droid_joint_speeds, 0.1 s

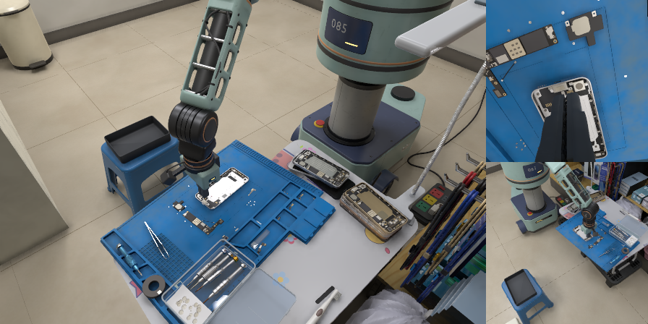R joints 7 94 27 49 -42 44 -158, 701 60 438, 0 0 -100, 4 -100 0, 1. Torso joints 16. Camera 945 521 1083, -44 -55 -71, -77 63 -1

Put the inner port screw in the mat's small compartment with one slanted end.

[-0.21, -0.13, -0.21, 0.15, 0.27, -0.10, 1.25, 1.00, 0.000]
